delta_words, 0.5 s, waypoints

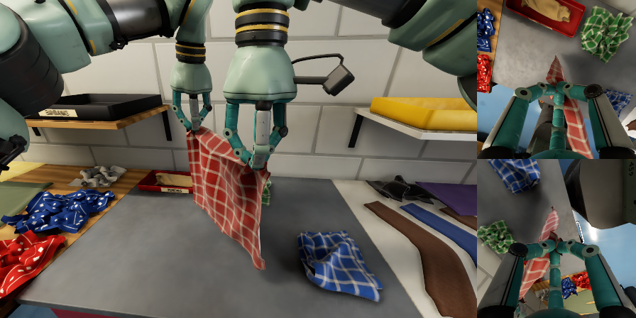R 26 123 246, 0 100 0, -84 0 -54, 2, tips 0 -10 143, 5 5 142, -10 2 143. L -118 123 454, -12 97 19, 69 -5 72, 2, tips 0 8 143, 3 -8 143, -11 -1 144. Base. Head 6 26. Camera 1241, 0 44 90, 100 0 0

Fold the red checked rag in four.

R left 28 near 10 cw 14 open 15t500520487i478485481m527488479 L right 25 up 1 away 20 tipaway 3 cw 14 tipleft 2 open 20t500480487i478519478m531513475 B500500500 E500501
